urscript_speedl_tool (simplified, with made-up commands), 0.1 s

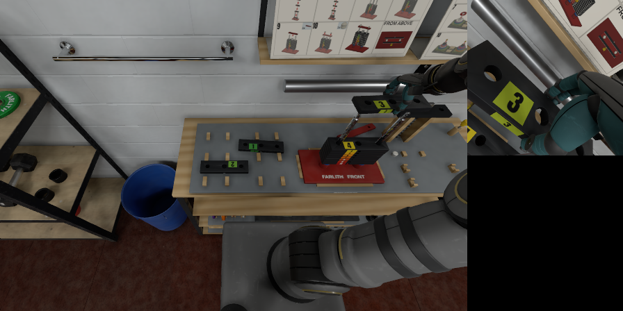R 443 417 442, 2 100 -1, 2 1 100, 47, tips 11 10 104, 18 67 105, 4 72 105. Base. Head 0 57. Camera 788, 0 84 54, 100 0 0

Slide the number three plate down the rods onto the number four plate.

speedl(in_tool([-0.001, 0.002, 0.085, 0.00, 0.00, 0.00]), a=5)
rq_move(154)
set_thumb([0.000, 0.000, 0.000])
set_index([0.000, 0.000, 0.000])
set_middle([0.000, 0.000, 0.000])
set_base([0.000, 0.000, 0.00])
set_head([0.00, 0.00])
